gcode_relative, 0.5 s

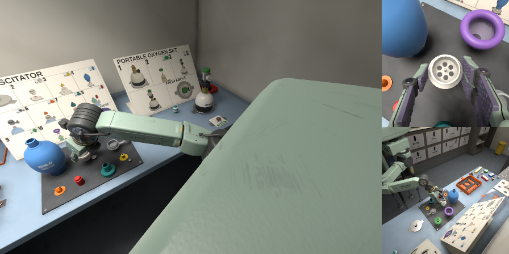R 742 -148 56, 58 11 -81, 18 -98 0, 52. Base. Camera 204 -69 515, 43 -61 -67, -82 -57 0

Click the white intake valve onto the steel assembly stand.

G91 G1 X-26.2 Y-79.3 Z48.4 A-0.3 B-0.2 C-13.1 S43.6
